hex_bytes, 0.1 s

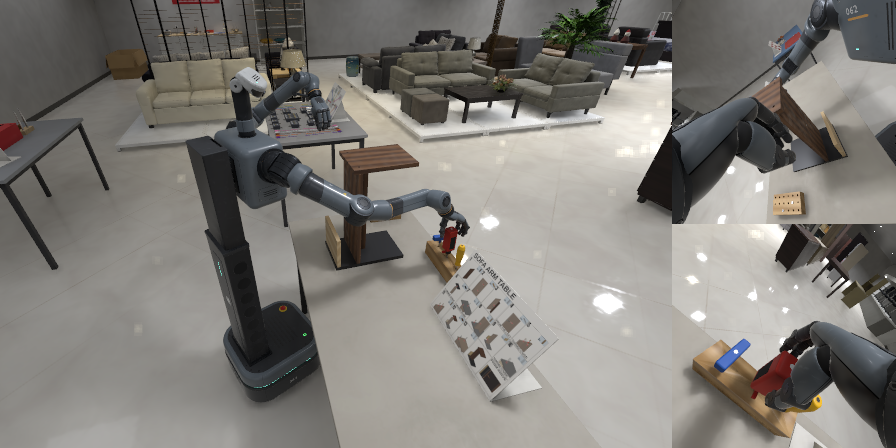R 487 872 1226, 0 100 -1, 94 0 35, 65, tips 17 6 124, 27 87 125, 6 87 125, -16 87 121. L -83 522 1605, 5 99 -11, -47 12 87, 11, tips 17 -33 124, 25 -60 125, 6 -60 125, -14 -60 120. Base. Camera 1799, -1 56 83, 100 1 0

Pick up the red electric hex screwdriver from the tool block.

7FD801884800800800539800800800800800800800800800800800800800800800800800800E2E800800800800800800800800800800800800800800800
